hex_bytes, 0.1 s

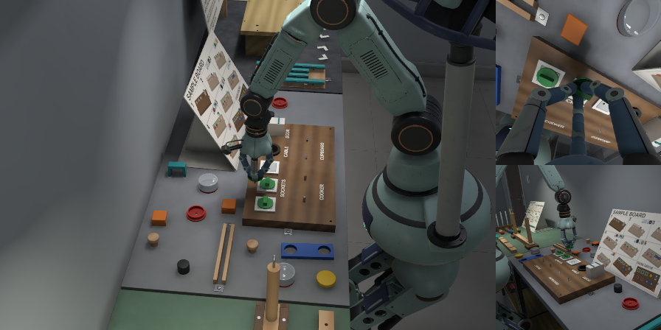R 25 1132 1306, -1 100 -1, 10 1 99, 8, tips 0 -11 146, 11 6 146, -11 6 146. Base. Camera 1982, 0 64 77, 100 0 0

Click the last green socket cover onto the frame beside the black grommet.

79893A7F8800800800FFF800800800800800800800800800800800800
